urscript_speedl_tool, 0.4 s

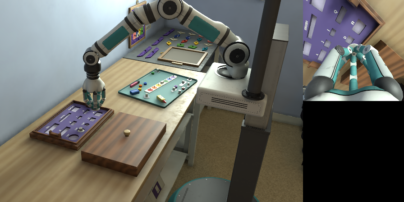R -245 765 1352, 1 100 0, 78 0 -63, 9, tips 0 -13 147, 14 -4 147, 8 11 147, -7 9 147, -11 -3 146. Base. Camera 866, 2 48 88, 100 -4 0

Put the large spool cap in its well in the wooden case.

speedl(in_tool([-0.266, 0.059, 0.044, -0.01, -0.02, -0.47]), a=5)
rq_move(255)
set_thumb([0.003, 0.001, -0.002])
set_index([0.000, 0.000, 0.000])
set_middle([0.000, -0.003, 0.000])
set_ring([0.002, 0.002, 0.003])
set_little([0.000, 0.000, 0.000])
set_base([0.000, 0.000, 0.000])
